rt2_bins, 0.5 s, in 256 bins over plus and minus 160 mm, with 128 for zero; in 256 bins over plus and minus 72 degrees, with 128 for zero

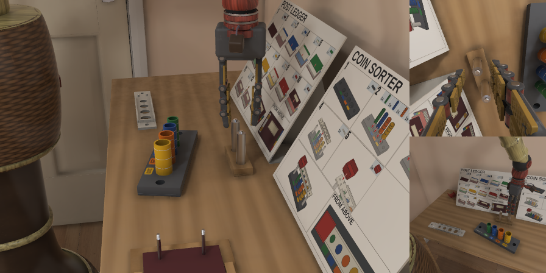R 461 -527 889, 0 0 -100, -85 53 0, 40. Base. Camera -9 -1383 1302, 38 82 -43, 90 -43 -3

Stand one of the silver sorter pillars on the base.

0 131 131 97 128 128 128 192 128 128 128
